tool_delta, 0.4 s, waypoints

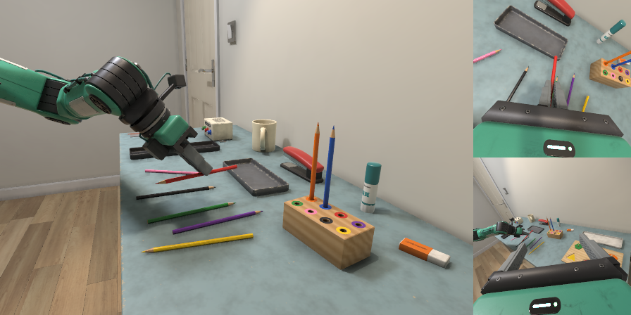R -47 -54 -6, 45 22 87, 88 7 -47, 110. L -64 190 532, 60 75 27, 57 -17 -80, 7. Camera 1050, 0 30 95, 100 0 0

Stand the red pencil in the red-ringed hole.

R500501500 L505561481496502431494
